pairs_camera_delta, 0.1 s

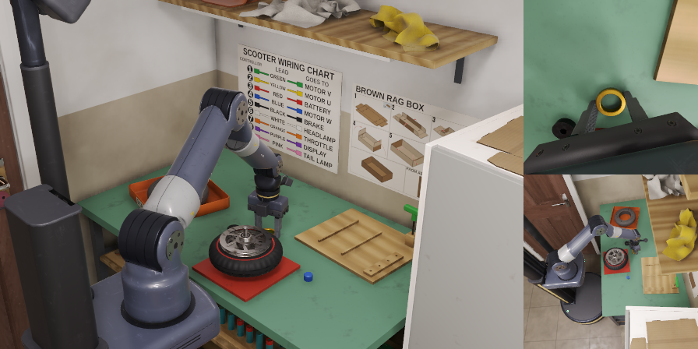R 19 170 1970, 1 89 46, 89 20 -41, 49. Base. Camera 1060, -1 -89 -45

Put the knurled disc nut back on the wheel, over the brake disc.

position x=+0 y=-6 z=-3 rotation rx=+0.1 ry=+0.0 rz=+0.0 grip=-10 | base forward=+0 left=+0 turn_left=+0.0
